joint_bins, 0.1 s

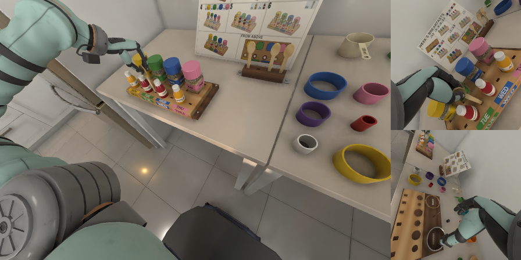R joints 126 101 -68 58 -107 132 85, 505 -503 1091, 0 0 -100, 68 74 0, 64, tips 12 1 105, 18 78 105, 4 78 105. L joints 131 131 -95 121 119 -70 25, 472 438 933, 9 2 -100, -98 20 -8, 0, tips 14 -32 104, 18 -46 105, 4 -43 106. Torso joints 82. Base. Head 33 40. Camera 250 46 1153, 36 42 -84, 51 -84 -20

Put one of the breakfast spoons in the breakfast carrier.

128 128 128 128 128 128 128 203 128 128 128 128 128 128 128 128 128 128 128 128 128 128 128 128 1 128 128 128 128 128 128 128 128 128 128 128 128 128 128 128
